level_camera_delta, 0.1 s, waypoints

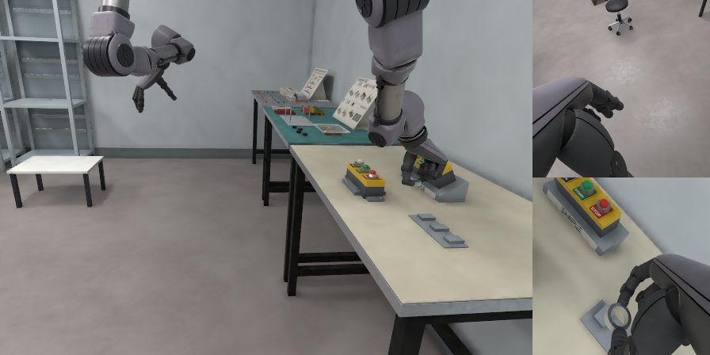R 396 312 852, 0 100 -1, 91 0 41, 13, tips 14 26 108, 23 65 109, 5 45 63, -12 42 56, -28 40 51. L -375 188 1274, 23 92 33, 95 -28 13, 96, tips 15 12 123, 26 -105 124, 5 -106 125, -16 -106 122, -40 -102 103. Base. Camera 1211, 1 34 94, 100 -4 0

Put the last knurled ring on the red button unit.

R479504567501455501487t501506498i499494498m500499501r500500501l500500500 L500500500500500500500 B500501500
